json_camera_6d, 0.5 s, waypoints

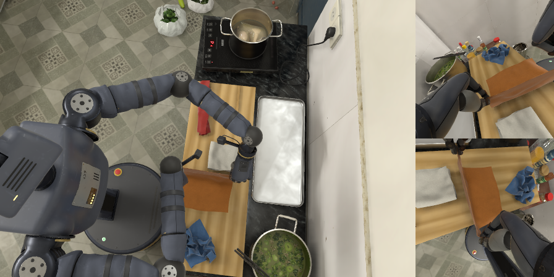R -127 125 1149, -33 -25 91, 40 84 37, 0, tips 14 40 125, 16 53 126, 6 45 63, -10 43 56, -22 42 51. L 93 145 1143, -19 28 94, 7 -95 29, 0, tips 13 -43 125, 17 -53 126, 7 -45 62, -10 -42 56, -22 -42 51. Base. Camera 2007, 1 -31 -95
{"right": {"position": [-0.127, 0.125, 1.149], "rotation": [0.857, -0.484, 0.177, 0.398, 0.840, 0.368], "gripper": 0.000, "thumb": [0.014, 0.040, 0.125], "index": [0.016, 0.053, 0.126], "middle": [0.006, 0.045, 0.063], "ring": [-0.010, 0.043, 0.056], "little": [-0.022, 0.042, 0.051]}, "left": {"position": [0.093, 0.145, 1.143], "rotation": [-0.980, -0.124, -0.157, 0.073, -0.953, 0.295], "gripper": 0.000, "thumb": [0.013, -0.043, 0.125], "index": [0.017, -0.053, 0.126], "middle": [0.007, -0.045, 0.062], "ring": [-0.010, -0.042, 0.056], "little": [-0.022, -0.042, 0.051]}, "base": [0.000, 0.000, 0.000]}

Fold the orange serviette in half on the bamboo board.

{"right": {"position": [-0.133, 0.157, 1.148], "rotation": [0.893, -0.422, 0.155, 0.347, 0.867, 0.359], "gripper": 0.000, "thumb": [0.016, 0.051, 0.122], "index": [0.018, 0.041, 0.122], "middle": [0.006, 0.045, 0.063], "ring": [-0.010, 0.044, 0.055], "little": [-0.021, 0.042, 0.051]}, "left": {"position": [0.089, 0.179, 1.141], "rotation": [-0.973, -0.123, -0.195, 0.075, -0.968, 0.238], "gripper": 0.000, "thumb": [0.016, -0.052, 0.122], "index": [0.018, -0.042, 0.122], "middle": [0.007, -0.045, 0.062], "ring": [-0.010, -0.042, 0.056], "little": [-0.021, -0.041, 0.052]}, "base": [0.000, 0.000, 0.000]}
